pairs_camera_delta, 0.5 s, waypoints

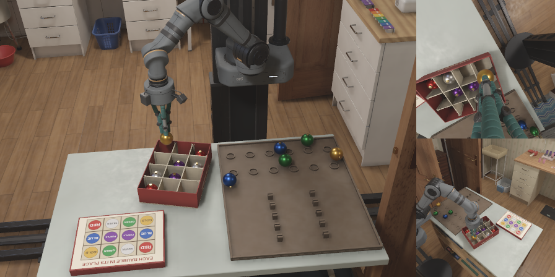R -152 -29 1730, 6 79 61, -22 -59 78, 9. Base. Camera 1164, -4 -79 -61

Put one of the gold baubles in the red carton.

position x=-9 y=+0 z=+3 rotation rx=+0.0 ry=-0.2 rz=+0.2 grip=-1 | base forward=+0 left=+0 turn_left=+0.0
